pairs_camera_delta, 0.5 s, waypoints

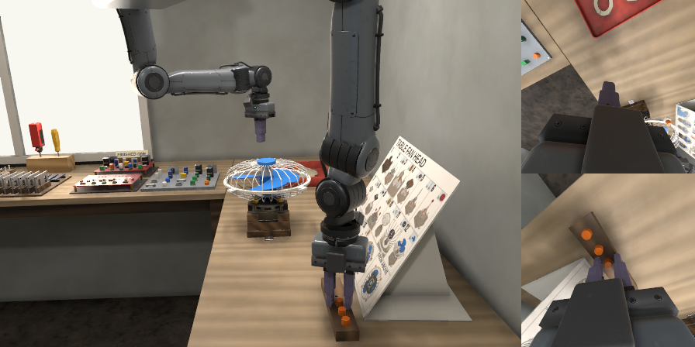R 147 235 801, 4 96 26, -94 -6 34, 23. L 1 -121 1470, 4 97 25, 81 12 -58, 0. Base. Camera 473, -4 -96 -26

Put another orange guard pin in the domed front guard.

R: position x=-1 y=-4 z=-1 rotation rx=-0.1 ry=+0.0 rz=+0.0 grip=-23 | L: position x=+0 y=+0 z=+0 rotation rx=+0.1 ry=+0.0 rz=+0.0 | base forward=+0 left=+0 turn_left=+0.0
